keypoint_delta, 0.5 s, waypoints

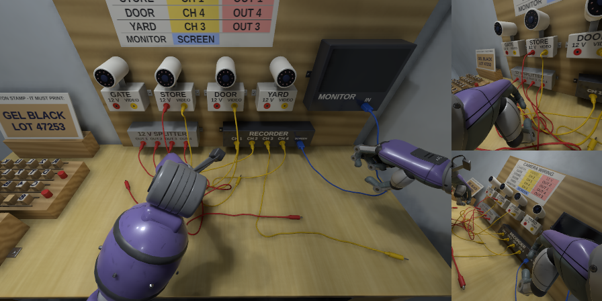R 308 331 285, -20 90 38, -43 -43 79, 12, tips 17 28 107, 17 67 108, 6 43 74, -10 40 66. L -94 388 324, 24 89 40, 75 10 -66, 13, tips 17 -27 106, 17 -67 108, 6 -43 74, -10 -40 66. Base. Head 0 43. Camera 515, 0 68 74, 100 0 0

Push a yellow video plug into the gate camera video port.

R501500500499501500499501500t500500500i500500500m500500500r500500500 L697558542482501510478507488t500500500i499500500m500500500r500500500 B500500500
